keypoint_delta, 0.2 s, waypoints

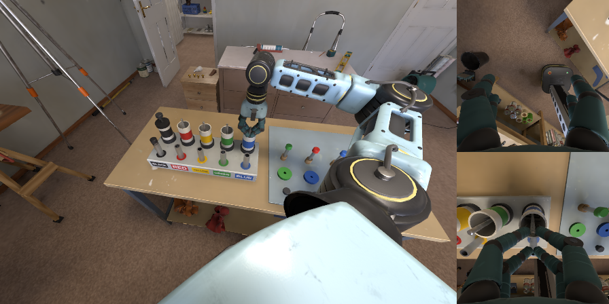R 82 400 413, -1 100 0, 99 1 -16, 7, tips 18 -12 130, 19 12 131, -19 8 130, -19 -8 130. L -520 266 32, 0 100 0, 81 0 58, 112, tips 19 66 131, 19 -66 131, -19 -66 131, -19 66 131. Base. Head -35 52. Camera 589, 0 79 62, 100 0 0

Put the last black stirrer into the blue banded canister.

R501492500462500506536501494t500477501i500522500m500524501r500476501 L500500500500500500500500500
